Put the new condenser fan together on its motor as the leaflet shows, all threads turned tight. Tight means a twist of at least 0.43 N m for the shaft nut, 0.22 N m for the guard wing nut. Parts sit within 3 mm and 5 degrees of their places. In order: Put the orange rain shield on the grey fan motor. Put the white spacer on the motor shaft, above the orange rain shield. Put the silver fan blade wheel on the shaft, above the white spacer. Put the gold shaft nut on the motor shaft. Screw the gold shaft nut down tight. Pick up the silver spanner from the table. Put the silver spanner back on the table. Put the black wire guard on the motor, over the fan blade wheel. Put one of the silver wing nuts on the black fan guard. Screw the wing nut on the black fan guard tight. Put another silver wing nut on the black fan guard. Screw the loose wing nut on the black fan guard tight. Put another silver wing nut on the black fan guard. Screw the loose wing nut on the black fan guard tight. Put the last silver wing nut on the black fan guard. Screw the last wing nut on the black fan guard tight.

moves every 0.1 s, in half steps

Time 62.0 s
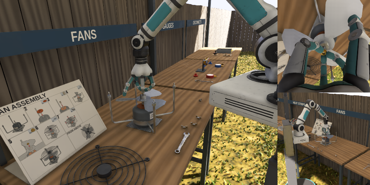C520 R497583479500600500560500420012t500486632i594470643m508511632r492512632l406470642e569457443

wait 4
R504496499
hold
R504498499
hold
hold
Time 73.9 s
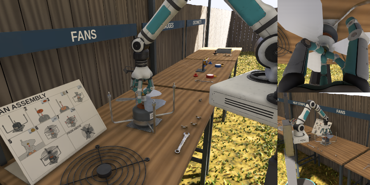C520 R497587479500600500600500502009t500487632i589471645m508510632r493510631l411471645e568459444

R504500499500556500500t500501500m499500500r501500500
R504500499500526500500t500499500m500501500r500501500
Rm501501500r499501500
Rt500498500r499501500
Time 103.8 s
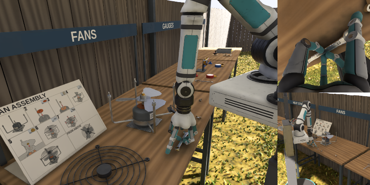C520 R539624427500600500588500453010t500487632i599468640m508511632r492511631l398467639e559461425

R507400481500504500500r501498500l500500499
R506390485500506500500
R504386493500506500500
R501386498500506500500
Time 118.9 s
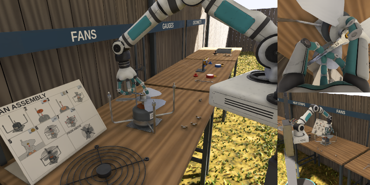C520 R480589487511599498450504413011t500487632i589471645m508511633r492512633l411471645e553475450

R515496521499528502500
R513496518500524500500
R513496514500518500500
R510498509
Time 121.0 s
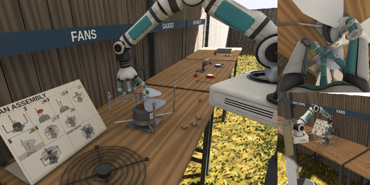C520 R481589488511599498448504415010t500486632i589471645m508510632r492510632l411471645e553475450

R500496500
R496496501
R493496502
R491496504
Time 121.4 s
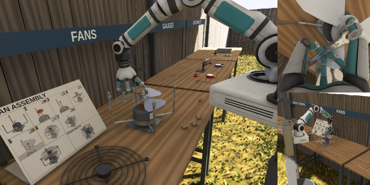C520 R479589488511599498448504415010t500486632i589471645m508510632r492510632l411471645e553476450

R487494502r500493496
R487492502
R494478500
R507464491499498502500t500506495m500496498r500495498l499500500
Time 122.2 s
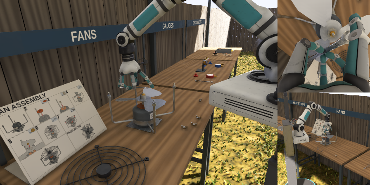C520 R486579477507600499466502406010t500486632i597468641m509510631r492510632l404469641e560465444

R578486418497438510500i506498496m501498500r500498499l493498496
R578490418497430510500m500498500
R577494420498426508500i503499498l497499498
R575496420498424506500
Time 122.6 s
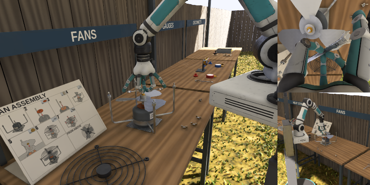C520 R502577460501600500517500401010t500486633i602467638m508510632r492510632l398467638e575452435

R576498418499424504500
R576498418500424500500
R578500418500426500500
R575502420498430499500
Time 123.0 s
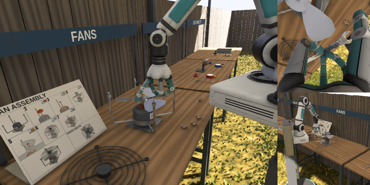C520 R518578442499600500566501425010t500486633i602467637m508510632r492510632l398467638e588445426

R575510420498438499500
R572520423498448499500
R566536430500466500500
R557550439500484500500
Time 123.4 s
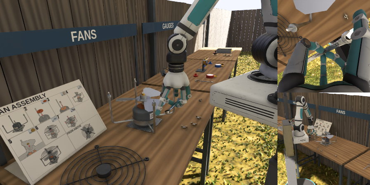C520 R532584426499600501587501451010t500486633i602467637m508510632r492510632l398467638e597442421

R539566459498494499500m500499500r501499499
R523580479
R510594495
R506602502
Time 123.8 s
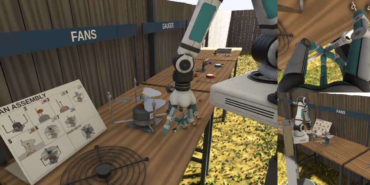C520 R536602422500600500588500452010t500486633i602467637m508510632r492510632l398467638e583446421

R510602509
R515598513
R516582515
R515564513
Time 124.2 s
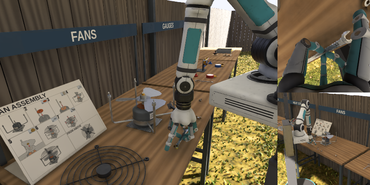C520 R538622425500600499588500452010t500486633i602467637m508510632r492510632l398467638e562458423

R512544510m499499499r500498499
R509526507
R506510502
R502502501
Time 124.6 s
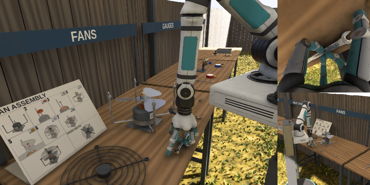C520 R540627426500600500588500452010t500487632i602467637m508510632r492510632l398467638e556464425

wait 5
R504498501
hold
hold
hold
R502500501t500504496m500499500
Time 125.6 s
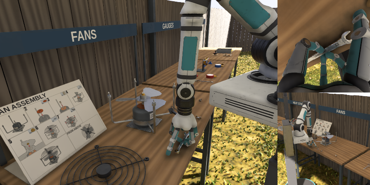C520 R540627426500600500588500452010t500487632i602467637m508510632r492510632l398467638e556464425

R502504501i499500501l502501501
R502506501i497501502l504501502
R502506501t500504497i495502503m500500501r500499500l505502503
R502504501t500503498l503501502
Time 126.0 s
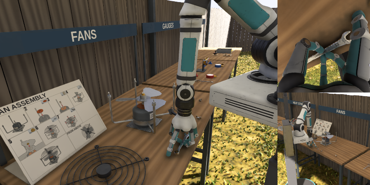C520 R539629426500600500588500452010t500487632i600468639m508510632r492510632l401468639e555465425

R502506499i499500501l500500501
R502506499t500502498i502499499r500500499l498499499
R502506499i503499498l497499498
R504506501i503499498m501500499l497499497
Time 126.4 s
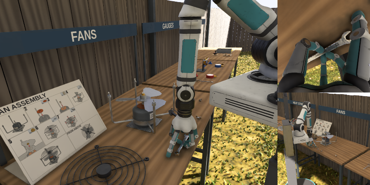C520 R540630426499600500588501452011t500487632i601467638m508511633r492511633l400467639e554466425

R502506501t500501499i503499498l496499497
R502506501i502499498r500499500
Rr500499500
Ri499501501l501500501
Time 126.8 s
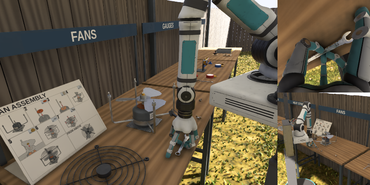C520 R540630426499600500588501452012t500487632i605465635m509511632r492511633l395466636e553467425

Rt500500501r499500500l503501502
Rt500499500i499501501m500501500r499501500l502501502
Rt500498500i498501502m501501500l502501501
Rm501502500r499502500
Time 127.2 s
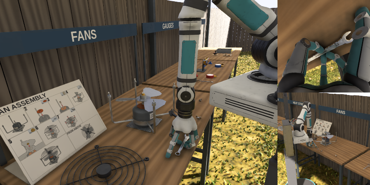C520 R540630426499600500588501452013t500486632i606466635m509512632r491512633l395466636e553467425

Rt500496500i497501502m502503500r498503500
Rt500495500i500499500m503504500r497504500l499500500
Ri503499497l498499499
Ri506498495l496499497
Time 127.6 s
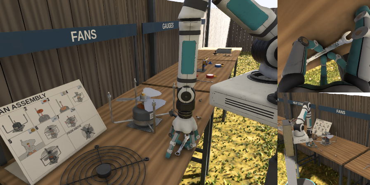C520 R540631426499600500588501452022t500481632i607464634m511515632r489515632l393465634e553467425

Rt500499501l494498495
R500500500i504499497r499501501l494498494
Ri502500498m500500501r499501501
Rl499500499
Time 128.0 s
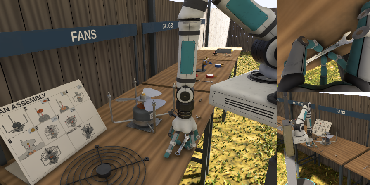C520 R540631426500600500588500452024t500480632i613463629m512516632r488516632l388464630e553467425

Rr499502501
Ri503499497
R502500501500500500500i504499496l497499497
R502496501t500499500
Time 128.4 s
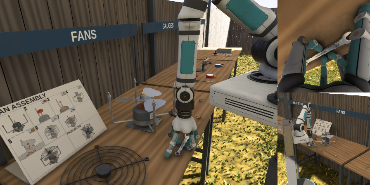C520 R540631426500600500588500452024t500480633i610464631m512516633r488517633l389464631e553467425

R499478496
R499458489r500499500
R496438484
R495428482
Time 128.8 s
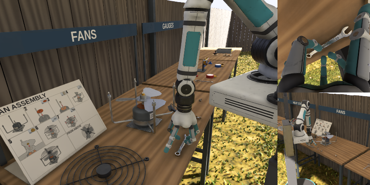C520 R538621423500600500588500452025t500479633i610465632m512516633r488516633l389464631e560460423

R494432484
R497448489
R497470495
hold
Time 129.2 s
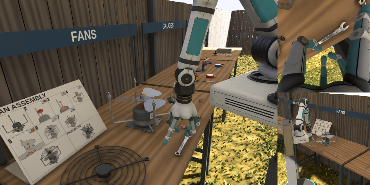C520 R538612421500600500588500452025t500479633i610465632m512516633r488516633l389464630e571453421

hold
R502500501
Rr500501500
Rt500492506m505507506r495507506
Rt500472516m518524516r483524516
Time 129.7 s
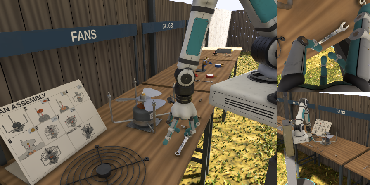C520 R538612421500600500588500452027t500478634i610465632m512517634r487518634l389464630e571453421

Rt500447516m531543516r469542516
Rt500445508m532544508r468544508
Rt500461500m526536499r474536499
Rt500478496
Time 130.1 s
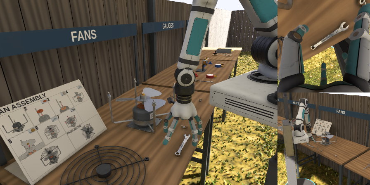C520 R538612421500600500588500452142t500420649i610465632m546563650r454563649l388464630e571453421

hold
hold
Rm501501499
Rt500499500
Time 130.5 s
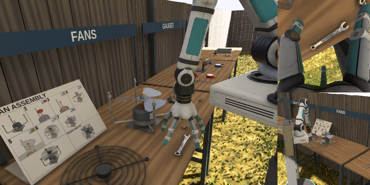C520 R537612421500600500588500452158t500410646i610465632m553573647r447572647l388464630e571453421

R502496501t500506500i503499497m499499499r501499499l499500499
R502480501t500510501m497496500r503496500
R501460498t500512500m495493500r505494500
R499434498t500510500m494492500r506492500l498499498
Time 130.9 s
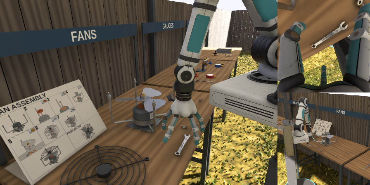C520 R537609421500600500588500452154t500417647i610464632m551570647r449570647l389464631e575450420

R495416496500502500500t500507500m494492500r506492500
R481404493t500505500m494492500r506491500
R465400486501504498500t500504500m494491500r506491500
R446408476501504498500t500504500m493491500r506491500
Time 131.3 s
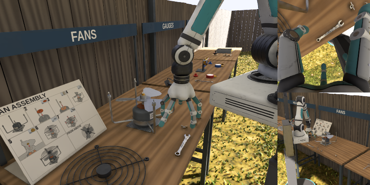C520 R533588419500600500587500450128t500427647i610464632m542558647r458558647l388464630e593443419

R429422471500504500500t500505500m493491500r506492500
R414442465500504500500t500507500m493491500r506491500
R405460462t500508500m493491500r507491500
R401478459498504499500t500508500m493491500r507491500
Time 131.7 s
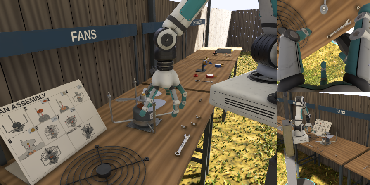C520 R515575412500600501585500448106t500435647i610464632m534548647r465548647l388463630e590444417

R400490459498504499500t500508500m493490500r507491500
R398496458500504500500t500508500m493490500r507491500
R398498458499504502500t500508500m497496500r503496500
R400502459499506502500t500508500m497496500r503495500
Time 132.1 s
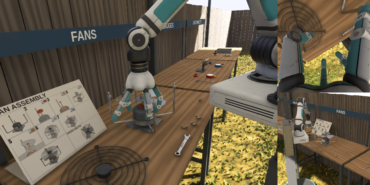C520 R493574403501600500584499445083t500445647i610464632m527537647r472538647l388463630e574451414

R401508459t500509500r502497500
R401520459499504502500t500505500
R405534460499504502500t500506499
R416554466499504502500t500503499i502499498m499498499r502498499
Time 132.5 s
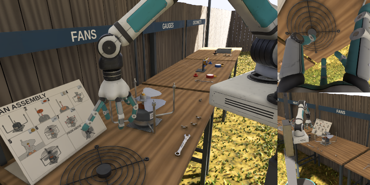C520 R471579395501600500582499443074t500453647i610464631m526536647r474536647l388463630e558463409

R429572471499504502500i501499499l501500501
R446588478499504502500t500502500i502499498m500499500r500500499l499500499
R463600483m499499500r500499500l501500500
R480606490499502502500t500501500i500500499l501500501
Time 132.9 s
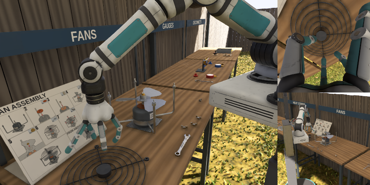C520 R459594390501600500580499440070t500456646i611464631m525534646r475534646l388464630e544480405

R493604496499502502500t500501500i502500498m500501500r500501500l498499498
R498588499i503499497m501501500
R502570501i502499498l497499497
R504548501i504499496l499500499
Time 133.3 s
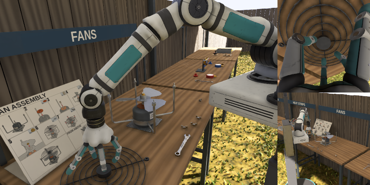C520 R457616389501600500580499440070t500457646i611464631m525535646r475535646l387463629e537492404

R504530501499502502500i503499497
R502512501
hold
Rl498499498
hold
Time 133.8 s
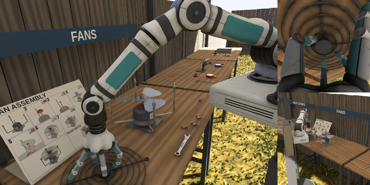C520 R457621389500600500579500439070t500457646i611464631m525535646r475535646l389464631e536494404

hold
R502504501l499500499
R502510501
R502516501
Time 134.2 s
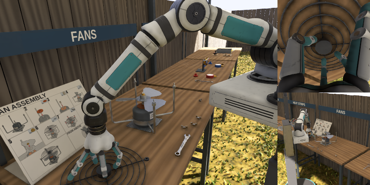C520 R457622389500600500579500439070t500457646i611464631m525535646r475535646l388463630e536495404

R502516499t500501500i501500499m499499500r500499500
R504514499t500505500m497496500r502496500
R502506501t500508500m495493500r504493500
R502502501t500510500i502499498m494492500r506491500
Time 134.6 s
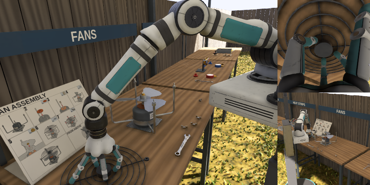C520 R457625389501600500579500439063t500461646i610464632m523532647r476532646l389464631e535497404

Rt500503499i502499498m498497499r502498499l499500499
Rt500500501m500499500r500501500l498499498
Rt500502500m499499500r501499500
Rt500509497i500500499m495494498r504494498l500500499
Rt500515494i497501503m492489496r508489496l504501503
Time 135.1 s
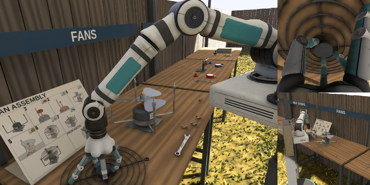C520 R457625389500600500579500439053t500466647i611464631m520528646r480528646l388463630e535498404

Rt500517493i494502505m491488495r509488495l507502506
Ri494502505l506502505
Ri494502505l504502503
Ri494502504m492488495l503501502
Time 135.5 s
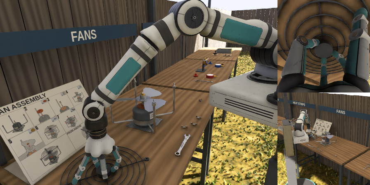C520 R457625389500600500579500439050t500467646i604466637m519527646r481527646l398467639e535498404

Ri496501503
hold
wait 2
R502494501
hold
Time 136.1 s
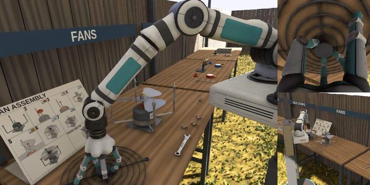C520 R457625389501600500579500439050t500467646i600467640m520527646r481527646l403468642e535498404

hold
hold
R502478499
R504458499
R502434499
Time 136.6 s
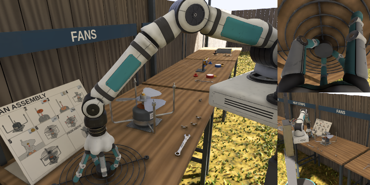C520 R457621389500600500579500439050t500467646i600467640m520527646r481527646l403468642e536495404

R504416501
R502400501
R504392501
R503388503500502500500
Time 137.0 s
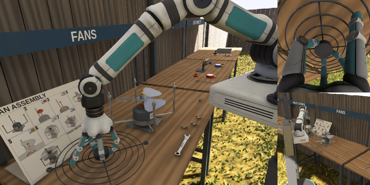C520 R457602389500600500579500439050t500467646i600467640m520527646r481527646l403468642e542483405

R506388508
R511394520500504500500
R516398532
R524406548500504500500
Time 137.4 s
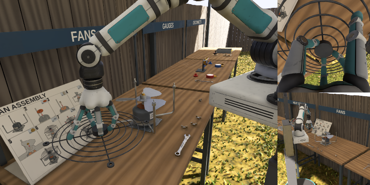C520 R459580393500600500578500437050t500467646i600467640m520527646r481527646l403468642e550471408

R532416561
R538434578501502498500
R542452587501502498500
R544470594500504500500
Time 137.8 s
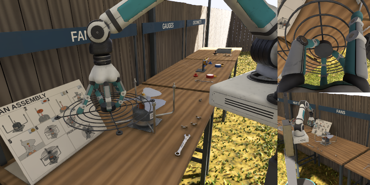C520 R466566409500600500577500436050t500467646i600467640m520527646r481527646l403468642e559461415

R545480596500504500500
R547490597
R547496597502502499500
R547496597502504501500
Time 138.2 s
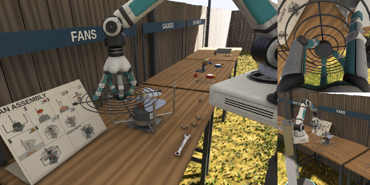C520 R474564427500600499575500434050t500467646i600467640m520527646r481527646l403468642e567455423

R547496599502504501500
R547496599500504500500
R547496597
R547498597501502498500
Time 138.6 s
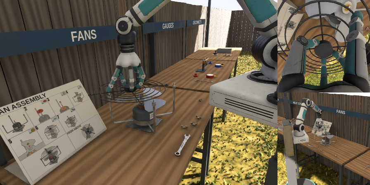C520 R485564450500600499573500432050t500467646i600467640m520527646r481527646l403468642e572452430

R547500597502502499500t500514494m491488494l497499498
R544504594502502501500
R544506587502502501500
R537512573
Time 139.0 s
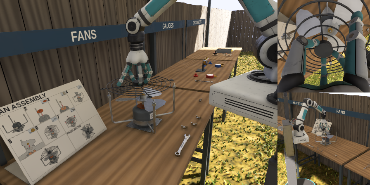C520 R494566470500600500572500431050t500467646i600467640m519527646r481527646l402468641e576452436

R528516556500502500500
R516518532
R509514513
R505506504
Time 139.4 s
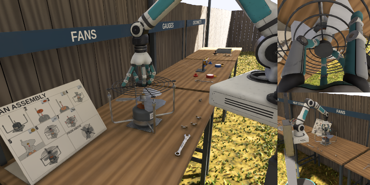C520 R497570479500600499572500430050t500467646i600467640m519527646r480527646l401468641e575453440

hold
hold
R502496499
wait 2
R502500499
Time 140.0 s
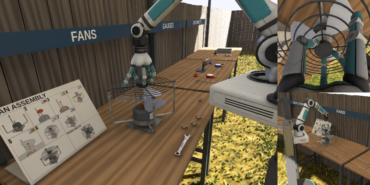C520 R497570479500600500572500430050t500467646i600467640m519527646r480527646l401468641e575453440

R503504497500498500500
R505506497500496500500
R504504499m492487494
R504502501
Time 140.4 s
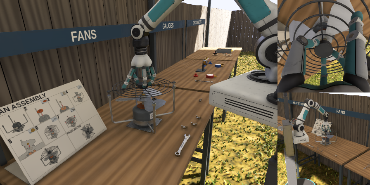C520 R498572479500600500573500432050t500467646i600467640m519527646r481527646l401468641e574453440

R502502501500502500500
R502500499500504500500
R502500499500506500500
R502498499502506501500
